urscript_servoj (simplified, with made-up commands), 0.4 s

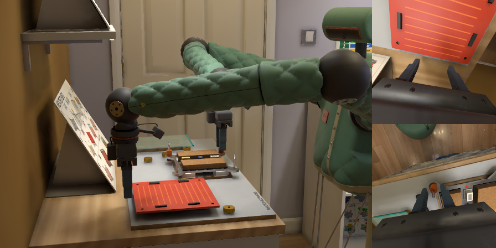R joints 108 21 -96 117 -75 83 -87, 573 100 64, 0 -1 -100, -2 100 -1, 32. L joints -58 133 52 82 113 -79 27, 885 439 65, 0 0 -100, -2 100 0, 70. Torso joints 485. Base. Camera 899 1602 501, -14 -96 -23, -99 14 -1
right: servoj([1.8810, 0.3640, -1.6739, 2.0437, -1.3140, 1.4526, -1.5112])
right: rq_move(181)
left: servoj([-1.0199, 2.3176, 0.8996, 1.4331, 1.9663, -1.3810, 0.4684])
left: rq_move(93)
set_torso([0.485])
set_base([0.000, 0.000, 0.0000])

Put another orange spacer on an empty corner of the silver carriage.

right: servoj([1.9154, 0.3661, -1.6420, 1.9743, -1.2589, 1.4989, -1.5749])
left: servoj([-1.0204, 2.3183, 0.8997, 1.4317, 1.9667, -1.3812, 0.4677])
